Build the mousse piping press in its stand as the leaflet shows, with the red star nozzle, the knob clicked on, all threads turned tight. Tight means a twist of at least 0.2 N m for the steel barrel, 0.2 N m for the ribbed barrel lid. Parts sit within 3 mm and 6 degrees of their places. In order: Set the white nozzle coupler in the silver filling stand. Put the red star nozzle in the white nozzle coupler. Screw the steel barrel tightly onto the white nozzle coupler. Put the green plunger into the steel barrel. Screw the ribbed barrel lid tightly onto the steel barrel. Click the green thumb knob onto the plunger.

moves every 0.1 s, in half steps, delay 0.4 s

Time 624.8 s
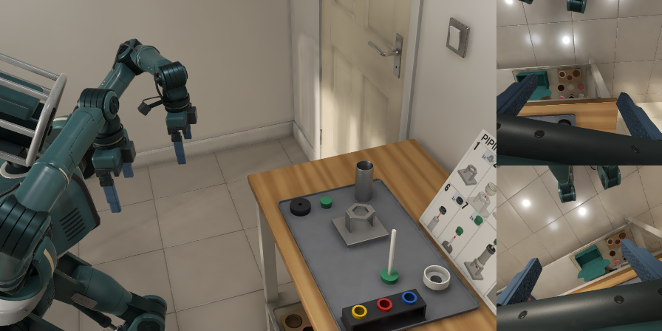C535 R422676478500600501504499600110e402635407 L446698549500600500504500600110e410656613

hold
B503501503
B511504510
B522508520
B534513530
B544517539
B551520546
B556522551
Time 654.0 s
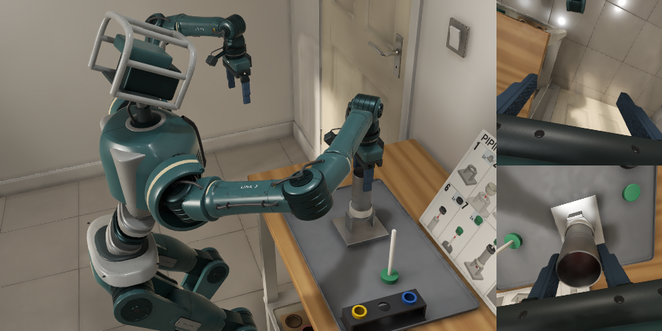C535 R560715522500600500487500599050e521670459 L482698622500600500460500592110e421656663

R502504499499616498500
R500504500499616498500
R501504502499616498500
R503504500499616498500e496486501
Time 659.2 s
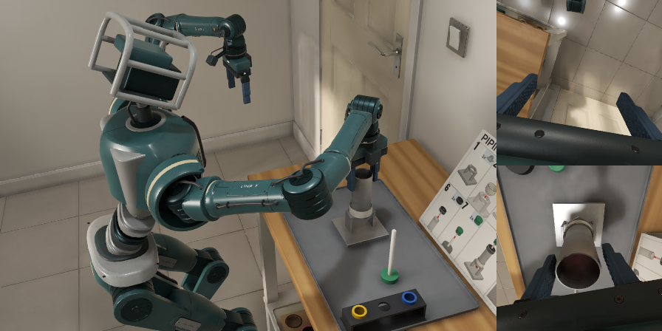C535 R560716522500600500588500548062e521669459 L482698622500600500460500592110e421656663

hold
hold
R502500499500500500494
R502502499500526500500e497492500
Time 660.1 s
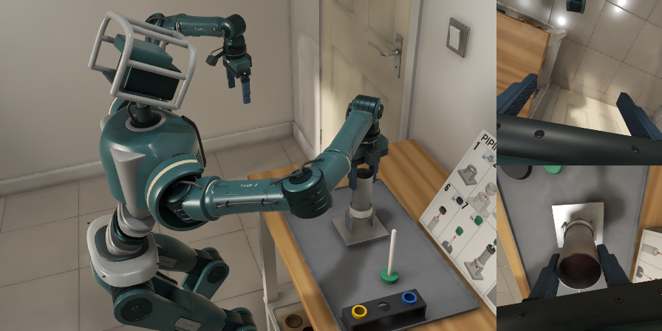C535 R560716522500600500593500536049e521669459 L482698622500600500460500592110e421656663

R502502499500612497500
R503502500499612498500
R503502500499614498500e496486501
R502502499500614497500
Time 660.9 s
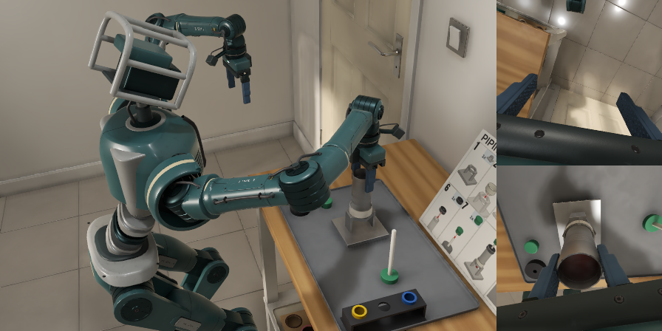C535 R560716522499600500531500405049e520665460 L482698622500600500460500592110e421656663

R503504500500612497500
R502504499500614497500e494486502
R503504500500614497500
R503504500499614498500
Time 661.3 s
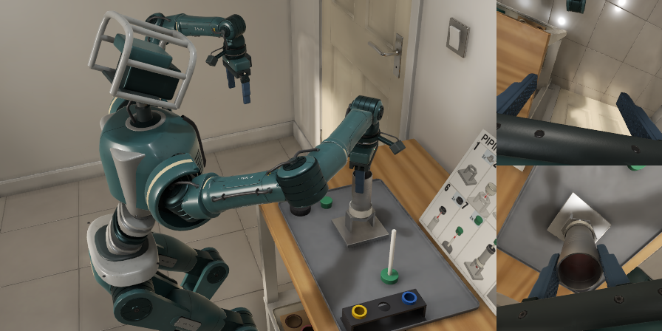C535 R560716522499600500451500413049e519662460 L482698622500600500460500592110e421656664

R503504500499588498500
R503504500500544497500
hold
hold
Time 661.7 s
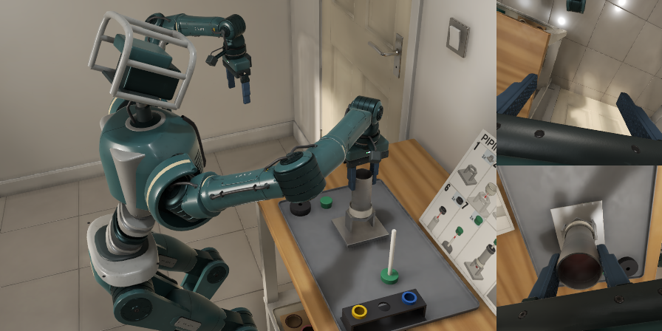C535 R560717522499600500403500477049e518659460 L482698622500600500460500592110e421656664

R503502500500500497512
hold
hold
R500500500500500500500
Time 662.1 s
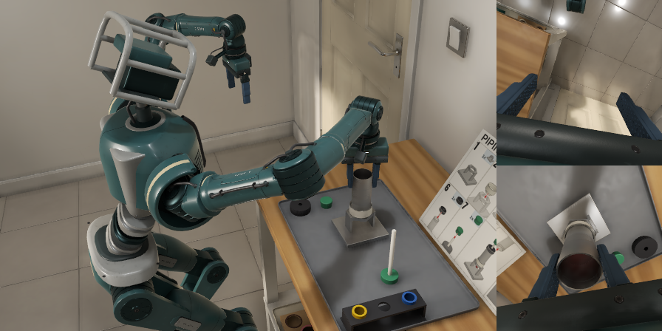C535 R560717522499600500400499506049e517658461 L482698622500600500460500592110e421656664

R500500500500492500500
R500500500500454500500
R500500500498414501500e503506500
R500500500498392501500
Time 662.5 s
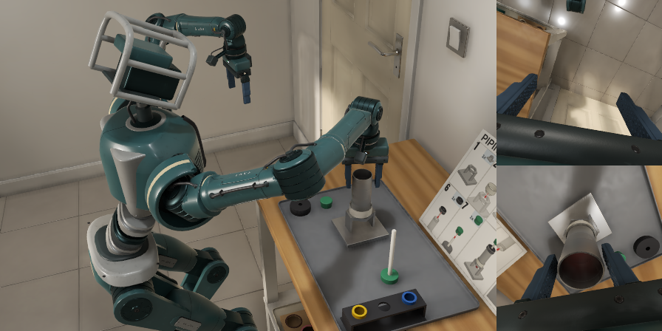C535 R560717522501600500400501507061e517658461 L482698622500600500460500592110e421656664

R498500501498388501500
R500500500501388502500
R500500500501388502500e503510497
R500500500500388500500
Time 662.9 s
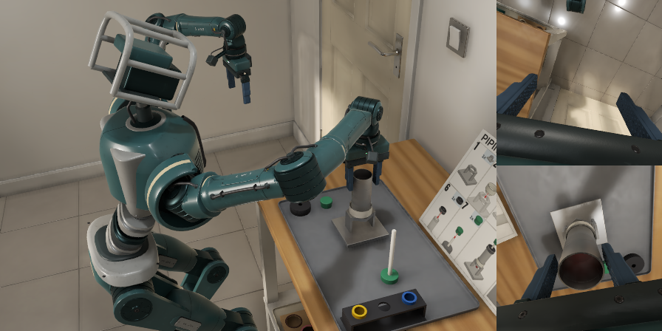C535 R560717522500600500406500466061e517659460 L482698622500600500460500592110e421656663

R498500501500388500500
R500500500498388501500
R500502500498388501500e504508499
R500500500500388500500
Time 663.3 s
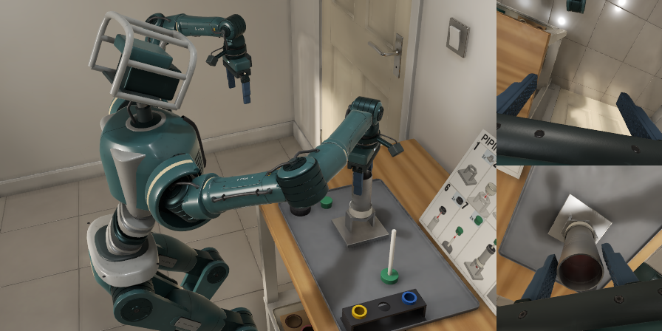C535 R560717522500600500461500408061e519662460 L482698622500600500460500592110e421656663

R500500500501388502500
R500500500500388503500
R500500500498390501500e502508499
R500500500500388500500
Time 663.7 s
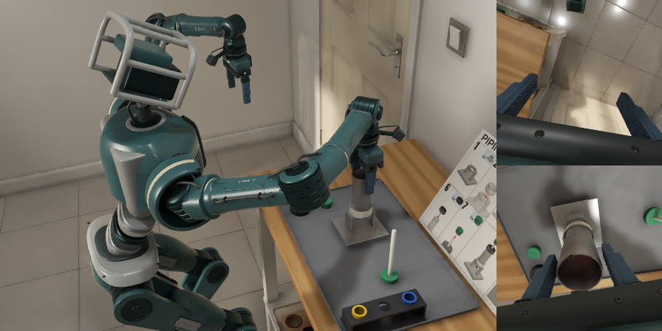C535 R560717522500600500540500408061e520665459 L482698622500600500460500592110e421656663

R500500500501388502500
R500500500501388502500e503506500
R500500500500388500500
R498498501500388500500
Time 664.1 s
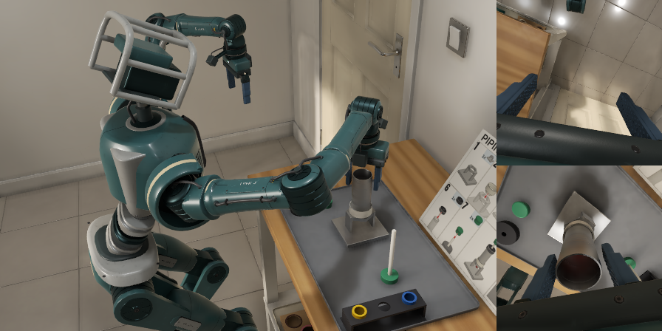C535 R560717522500600500594499466061e520667459 L482698622500600500460500592110e421656664

R500500500498396501500
R500500500500434503500
R500500500500474500500
R500500500500496500500
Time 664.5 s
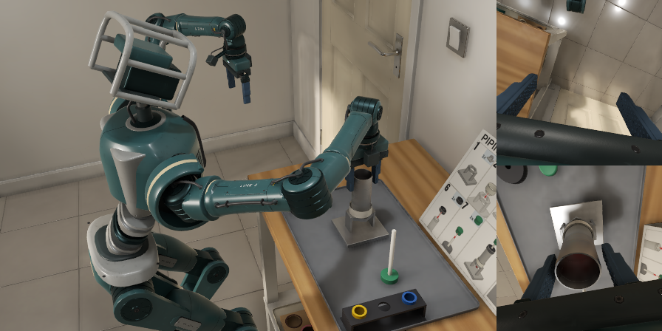C535 R560716522501600500589499545061e521669459 L482698622500600500460500592110e421656664

hold
R500500500500502500483
R500500500500500500500
hold
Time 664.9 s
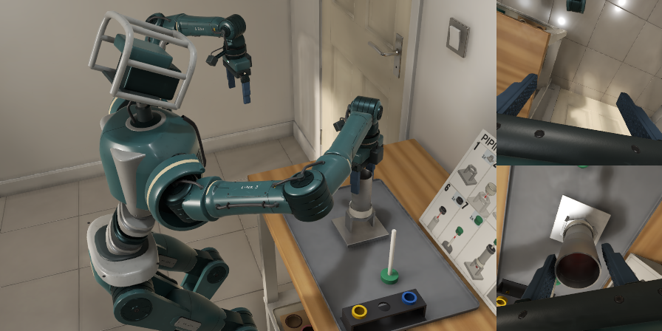C535 R560716522501600500564500577061e521670459 L482698622500600500460500592110e421656664

hold
R501500502500508500500
R501500502500544500493e497488503
R500502500500582500504
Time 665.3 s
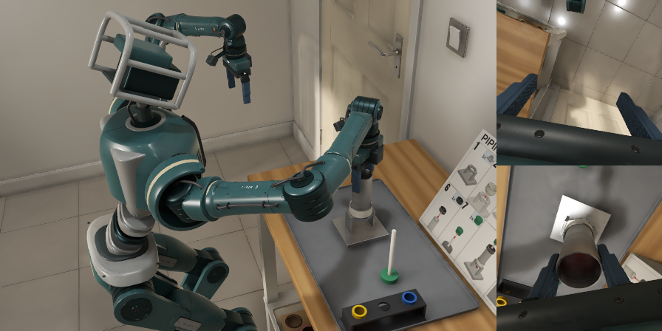C535 R560716522500600500564500576050e521670459 L482698622500600500460500592110e421656664

R500502500500600497500
R500502500500604497500
R501502502502606499500
R501502502502606499500e497492500
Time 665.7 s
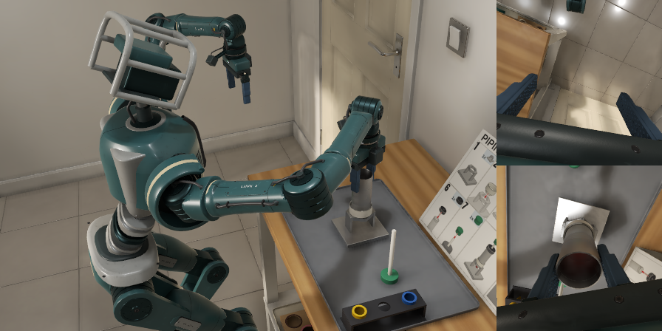C535 R560716522500600500579500561050e521669459 L482698622500600500460500592110e421656663

R501502502500606497500
R501502502500604497500
R503502500500604497500e496488501
R503502500502606499500
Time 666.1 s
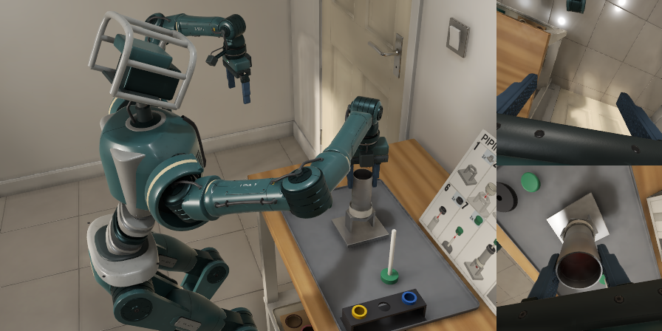C535 R560717522500600500599500490050e521668459 L482698622500600500460500592110e421656663

R503502500500606497500
R503502500500606497500
R503502500500606497500e495484504
R503502500499606498500
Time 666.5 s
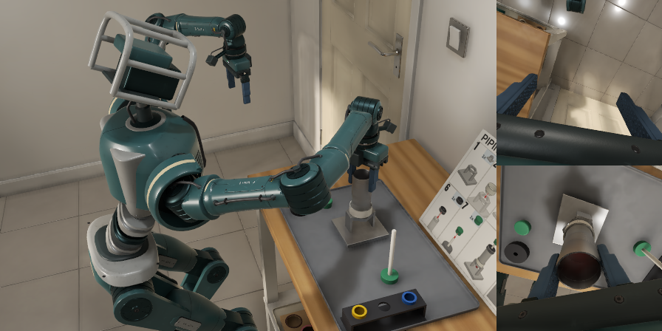C535 R560717522500600500565500424050e520666459 L482698622500600500460500592110e421656663

R503502500499604498500
R503502500499606498500
R503502500500606497500
R503502500500606497500
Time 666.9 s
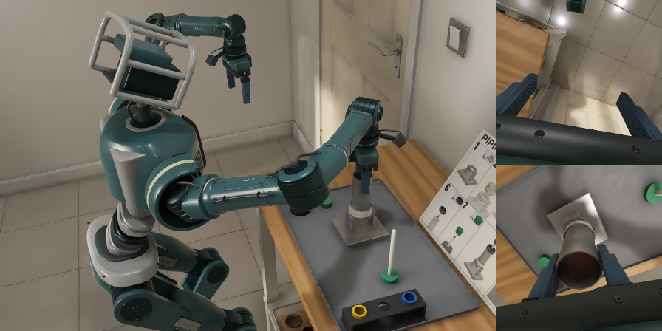C535 R560717522500600500494500400050e519664459 L482698622500600500460500592110e421656663

R503502500500606497500e494484502
R503502500500600497500
R501502502502564499504
R503502500502526499504
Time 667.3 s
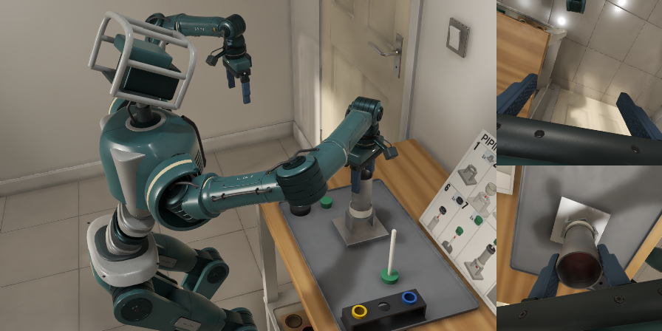C535 R560717522500600500426500432050e519662460 L482698622500600500460500592110e421656663

hold
hold
hold
hold
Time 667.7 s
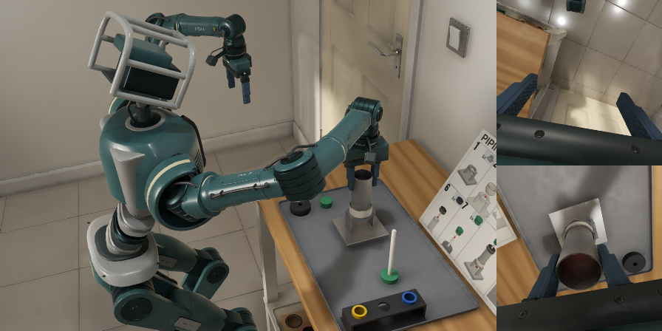C535 R560717522500600500402500481050e518659461 L482698622500600500460500592110e421656664

R503502500500502497514
hold
R500500500500502500500
hold
R498486501500494500500
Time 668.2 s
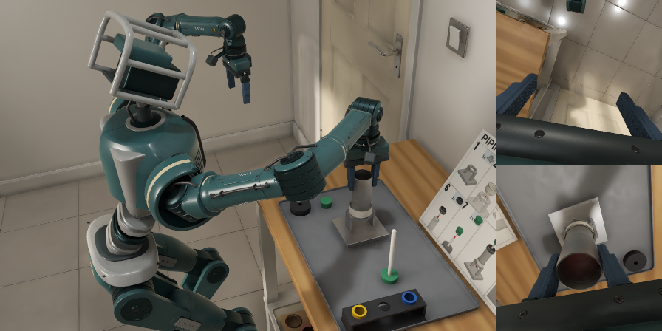C535 R560717522500600500402500482054e518659460 L482698622500600500460500592110e421656664

R498462501500480500500
R500440500500470500500
R502432496500468500500
R503440479500468500500
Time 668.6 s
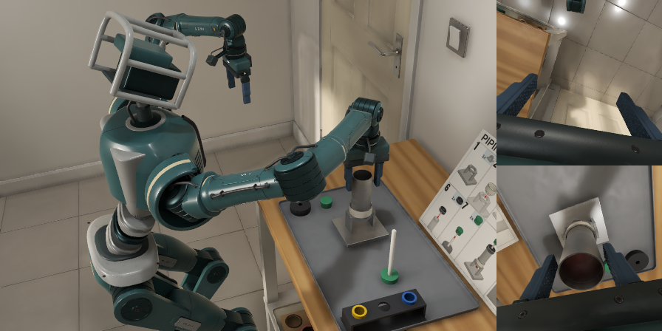C535 R560717522500600500402500483064e518659460 L482698622500600500460500592110e421656664

R508458454500468500500
R515478429501470502500
R521498408501470502500e481518450
R523512398500468500500
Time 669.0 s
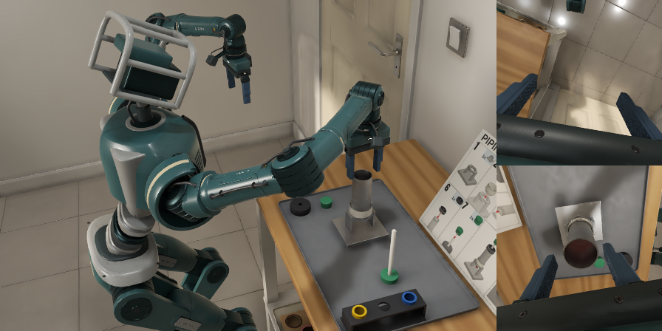C535 R561705522500600500407500463064e517657461 L482698622500600500460500592110e421656664

R524518395500468500500
R523522398498468501500
R522526405498470501500
R518528419500470500500
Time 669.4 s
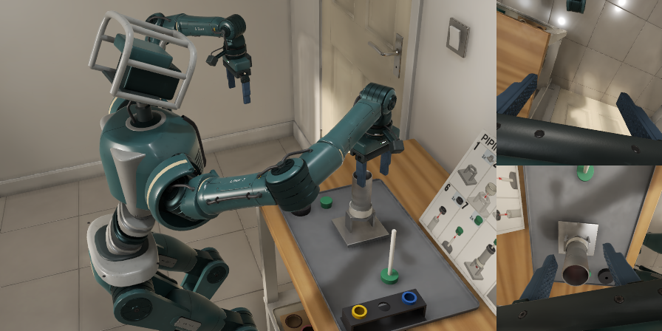C535 R564702506500600501418501443064e513659453 L482698622500600500460500592110e421656664

R513530439499468498500
R508524464499474498500
R504512486
hold
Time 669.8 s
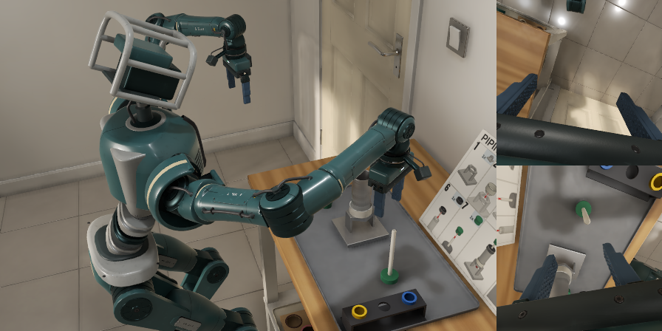C535 R569706485500600500433500426064e509666443 L482698622500600500460500592110e421656664

R500500500
hold
R502510499500500500472
R503530497
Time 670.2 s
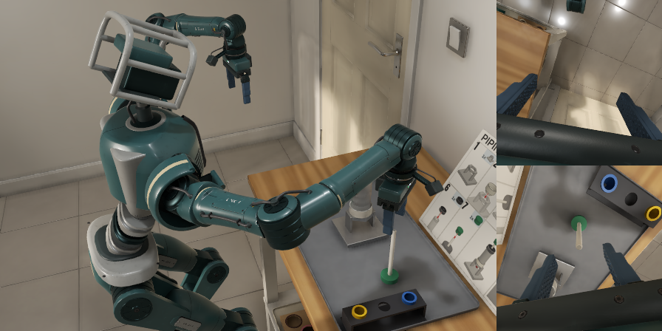C535 R571710478500600500444500417064e508670439 L482698622500600500460500592110e421656664

R503546497
R502550499e498510494
R502544499
R500536500
R500526500
R500514500
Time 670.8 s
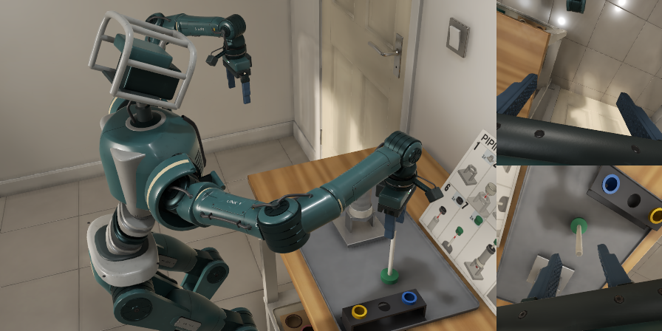C535 R571716478500600500444500417046e508672439 L482698622500600500460500592110e421656664

hold
hold
hold
R500498500500500500464
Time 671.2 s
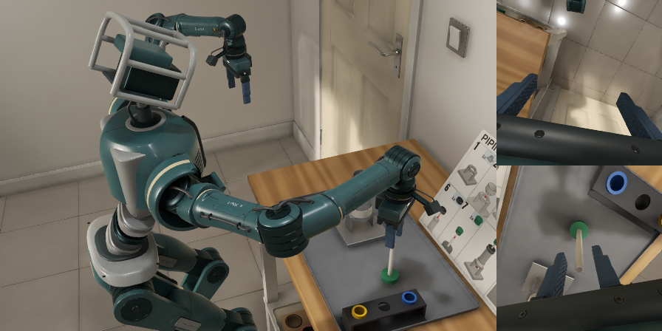C535 R571724478500600500444500417036e507673438 L482698622500600500460500592110e421656663

hold
hold
R500500500
hold
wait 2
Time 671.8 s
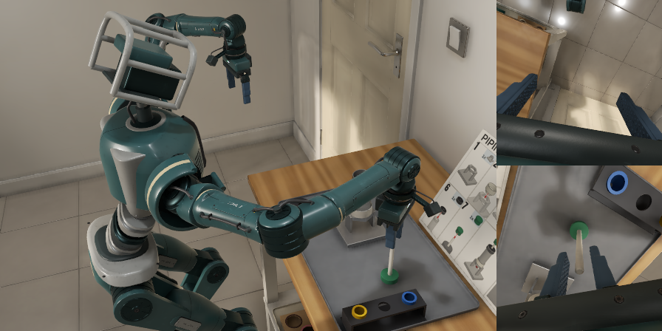C535 R571724478500600500444500417025e507674438 L482698622500600500460500592110e421656663

hold
R500488500500492500500
R500466500500480500500
R500438503500466500500
R497418505500456500500
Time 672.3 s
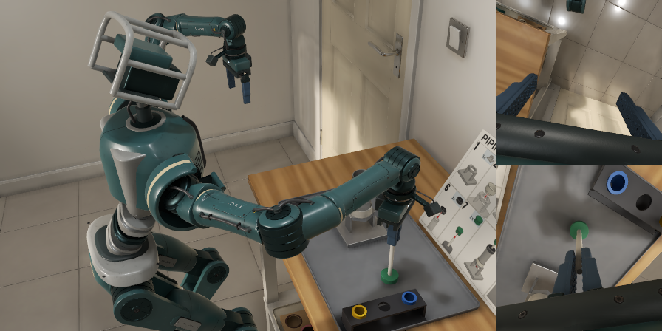C535 R571724478500600500444500417009e507674438 L482698622500600500460500592110e421656663

R496406511500452500500
R496402517500450500500
R494400524500450500500e507452533
R490404532500450500500
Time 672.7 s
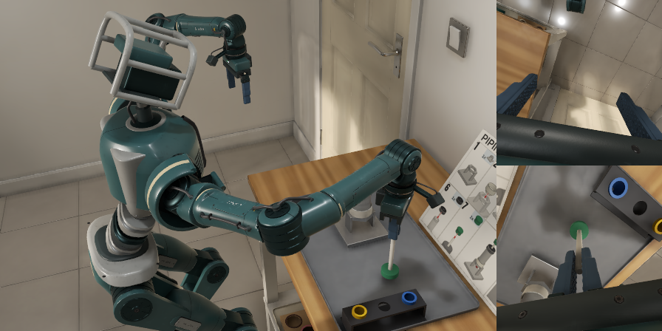C535 R571717478500600500456500410009e508672439 L482698622500600500460500592110e421656663

R490408543500450500500
R487418556500450500500
R485430568500452500500
R480444581500452500500e504452554
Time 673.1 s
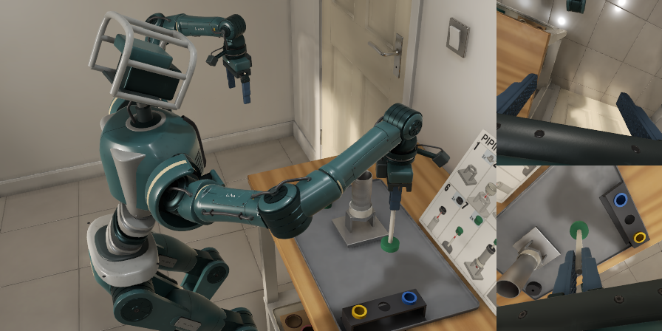C535 R570697481500600500491500400009e509664444 L482698622500600500460500592110e421656663

R479456589500450500500e501454557
R479464592500450500500e504462557
R480472588500450500500e501466557
R482478581500452500500e500472552
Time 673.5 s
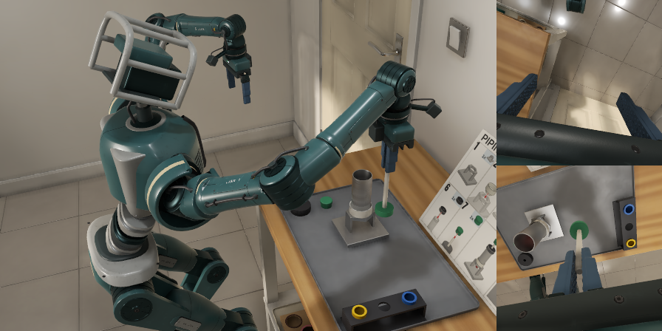C535 R568679492500600500527500404009e511655453 L482698622500600500460500592110e421656663

R483488567502452499500e503484540
R488500550502450499500
R493508529500460500500
R498506513
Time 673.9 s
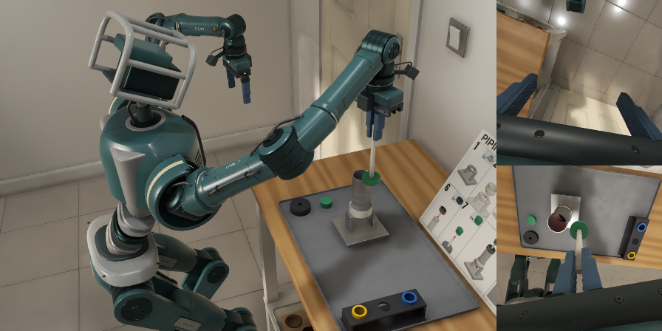C535 R563672511500600499560500420009e512646466 L482698622500600500460500592110e421656664

hold
R500498500
hold
hold
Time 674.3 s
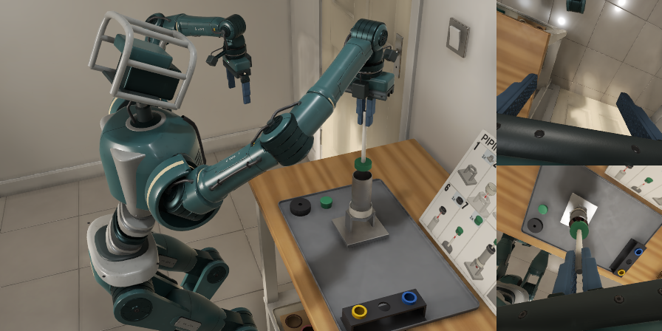C535 R560671522500600500583500445009e513645472 L482698622500600500460500592110e421656663

R502518499
R503534497
R503534497
R500524500
R498528501
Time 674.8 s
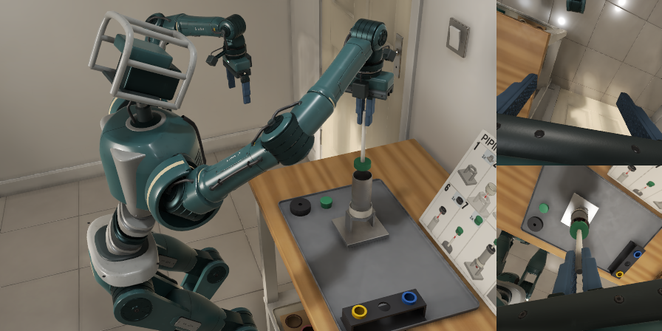C535 R560671523500600500584500446009e513645472 L482698622500600500460500592110e421656663

R500538500
R502554499
R502566499
R503572500
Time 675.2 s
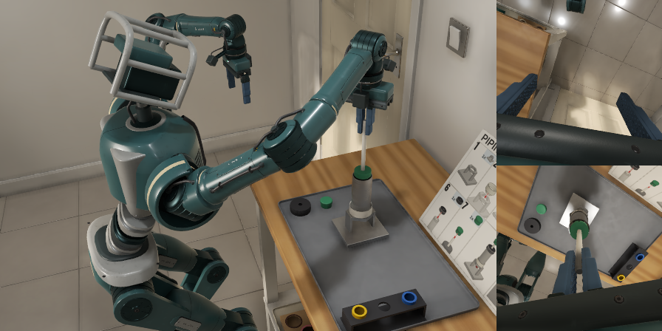C535 R561678522500600500584500446009e514647469 L482698622500600500460500592110e421656663

R503570500e506520482
R502562499
R500548500
R502534499
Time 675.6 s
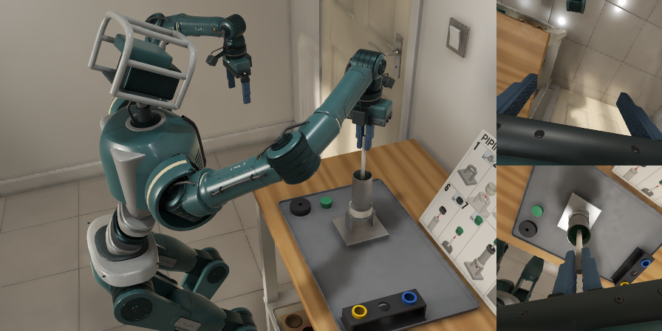C535 R561690522500600500584500446009e515651465 L482698622500600500460500592110e421656664

R502524499
hold
hold
hold
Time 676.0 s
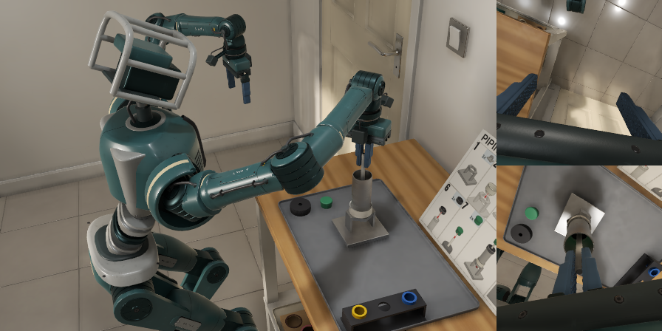C535 R560702523500600500584500446009e516655462 L482698622500600500460500592110e421656664

R501502502500500500540
R501502502500500500540
R500502500500498500540
R500500500499498498540
R500498500499500498540
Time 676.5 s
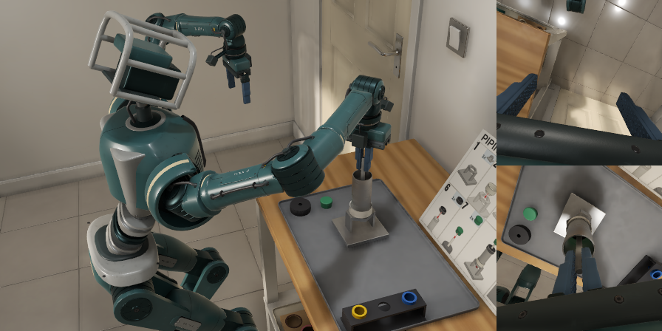C535 R560703522500600500584500446009e517657462 L482698622500600500460500592110e421656664

R500498500500500500539
hold
hold
hold
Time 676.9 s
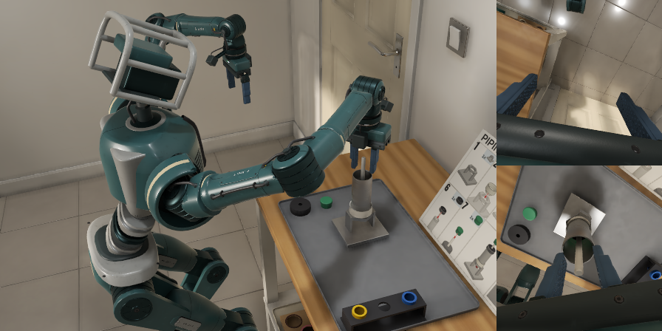C535 R561704522500600500585500447042e517657462 L482698622500600500460500592110e421656664

hold
hold
hold
R500486500500492500500
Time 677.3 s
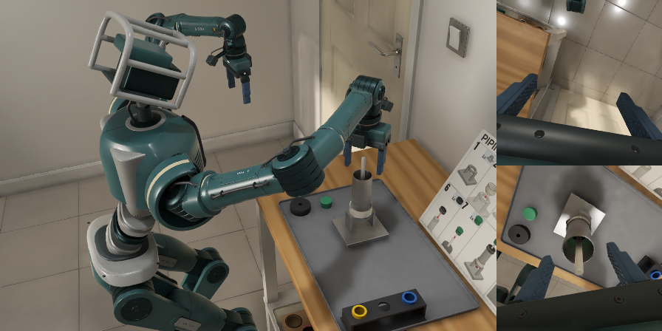C535 R561703522500600500585500447077e517657462 L482698622500600500460500592110e421656664

R500464500500478500500
R498442501500466500500
R495428504500462500500
R487436509500462500500
R473460518500462500500e491480511
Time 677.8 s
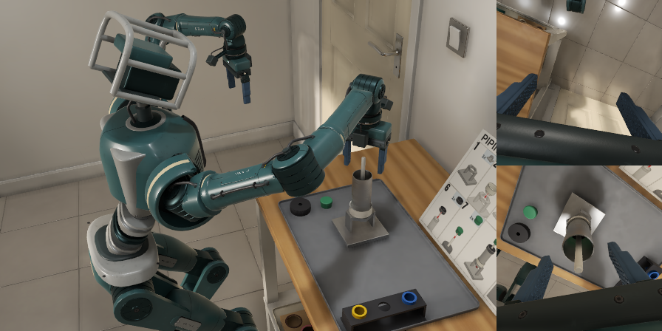C535 R561702522500600500587500450077e517657462 L482698622500600500460500592110e421656664

R458496528500462500500
R444526540500462500500
R438552545498462501500
R436566545498464501500
